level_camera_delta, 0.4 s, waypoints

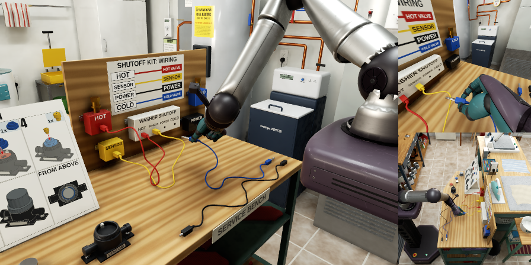R -4 360 849, -55 78 30, 49 1 87, 2, tips 16 35 124, 16 59 125, 6 45 63, -10 43 56, -22 42 51. Base. Camera 467, 1 37 93, 100 -2 0

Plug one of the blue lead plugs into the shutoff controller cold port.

R482507608500535500499t500507498i501493498m500500501r499500499l500500500 B500500500
